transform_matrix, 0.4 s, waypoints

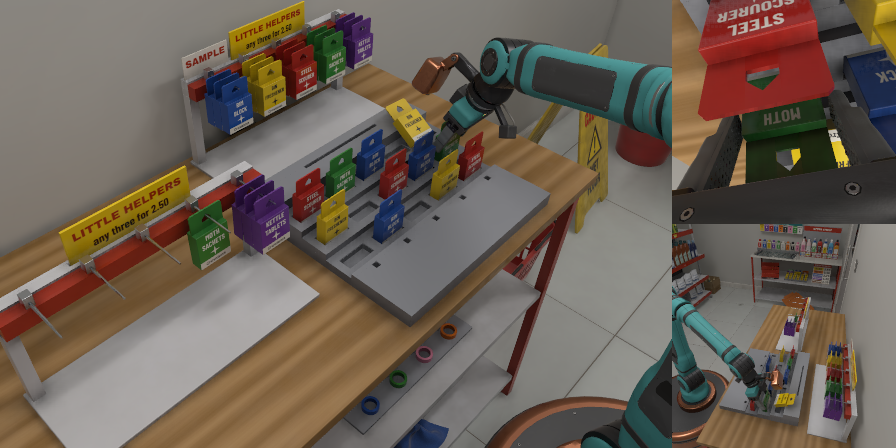R 537 -400 75, 40 -14 -91, 34 94 0, 67. Camera 313 716 854, 28 -68 -68, -91 -40 2
matrix: -0.854 0.337 0.396 0.537 0.306 0.941 -0.142 -0.400 -0.421 0.000 -0.907 0.075; gripper: 0.067

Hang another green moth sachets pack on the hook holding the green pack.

matrix: -0.853 0.338 0.398 0.537 0.307 0.941 -0.142 -0.400 -0.423 0.001 -0.906 0.075; gripper: 0.061
